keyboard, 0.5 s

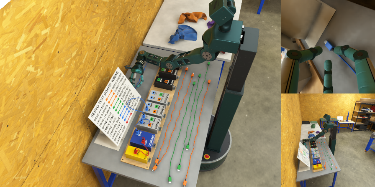R -119 1506 1282, -22 67 -71, 20 75 64, 31, tips 0 -24 152, 21 12 152, -21 12 152. Base. Camera 1556, -4 78 62, 100 5 0

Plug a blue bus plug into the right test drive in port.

> a2 f4 s3 x1
